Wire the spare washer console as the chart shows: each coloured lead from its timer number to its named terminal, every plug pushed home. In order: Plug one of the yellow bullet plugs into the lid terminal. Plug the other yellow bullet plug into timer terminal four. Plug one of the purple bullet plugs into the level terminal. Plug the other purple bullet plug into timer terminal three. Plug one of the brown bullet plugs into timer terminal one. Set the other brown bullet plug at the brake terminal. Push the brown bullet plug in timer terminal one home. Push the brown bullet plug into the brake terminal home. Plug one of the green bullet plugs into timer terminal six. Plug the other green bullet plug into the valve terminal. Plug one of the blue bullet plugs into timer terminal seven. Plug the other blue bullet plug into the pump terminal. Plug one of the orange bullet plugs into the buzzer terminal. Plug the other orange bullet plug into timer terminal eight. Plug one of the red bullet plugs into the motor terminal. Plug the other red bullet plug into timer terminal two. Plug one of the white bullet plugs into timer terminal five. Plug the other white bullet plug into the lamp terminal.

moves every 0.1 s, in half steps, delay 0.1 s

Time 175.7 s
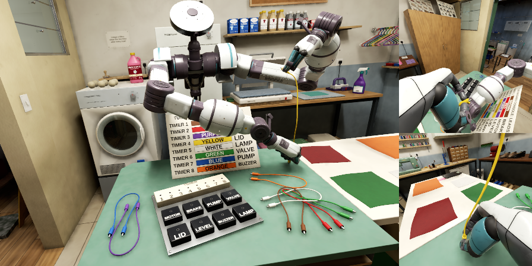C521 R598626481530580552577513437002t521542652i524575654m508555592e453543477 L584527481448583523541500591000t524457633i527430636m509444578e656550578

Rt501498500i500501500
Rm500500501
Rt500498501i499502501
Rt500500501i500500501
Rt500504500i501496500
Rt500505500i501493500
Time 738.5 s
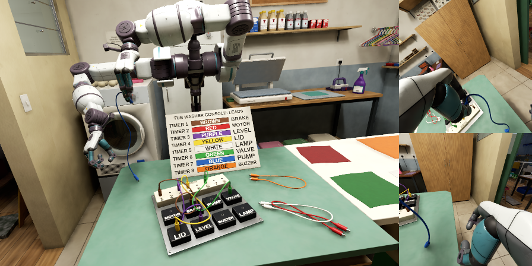C521 R386615469547586482463501407017t524532633i526585635m509554593e317522595 L429538458501600500488500599000t522456653i524429655m509444579e539471497

Rt501497504i499504506
Rt501487514i497516516
Rt500473519i496533518
Rt498464514i497537510
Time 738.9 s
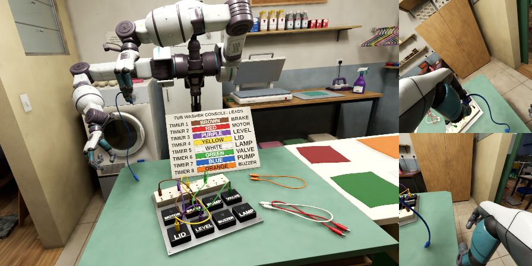C521 R386615469547587482463500407032t525523643i523597648m509554593e317522595 L429538458501600500488500599000t522456653i524429655m509444579e539471497

Rt498470505i500522502
Rt498483499i501511498
Rt498492498
hold
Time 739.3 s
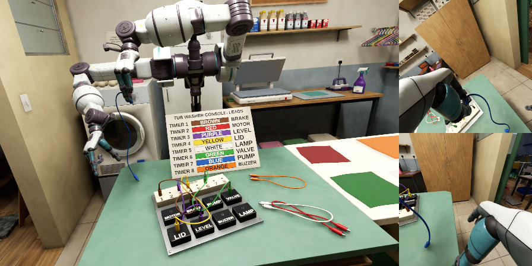C521 R386615469547587482463500407082t522489653i522628653m509554593e317522595 L429538458501600500488500599000t522456653i524429655m509444579e539471497

hold
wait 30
Lt502481493
hold
hold
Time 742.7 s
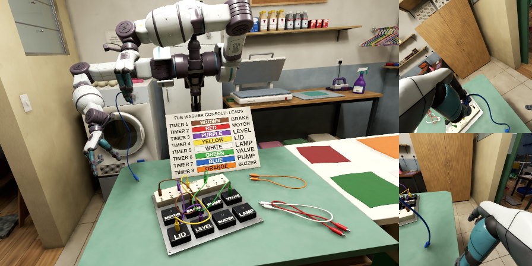C521 R386615469547587482463500407085t521486652i522630652m509554593e317522595 L429538458501600500488500599000t522456653i524429655m509444579e539471497

Rt500503501i499497501
R502500498498498498500t500509501i499489502
R504502498496496496500t500512501i499486502
R504504496496496496500t500513501i500486501
